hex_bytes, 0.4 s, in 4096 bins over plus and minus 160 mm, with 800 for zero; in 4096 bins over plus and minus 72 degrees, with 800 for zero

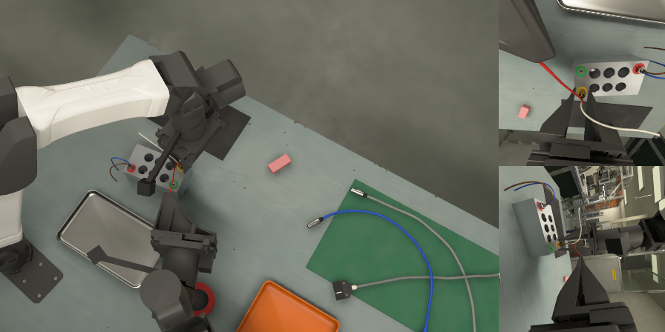R -139 838 255, 12 11 99, 1 -99 11, 0. L -127 898 337, 0 100 1, -81 0 59, 22. Camera 962, 0 94 35, 100 0 0

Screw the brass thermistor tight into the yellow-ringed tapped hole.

800800800800800800FFF7EF7EF7F57FE80228FB48
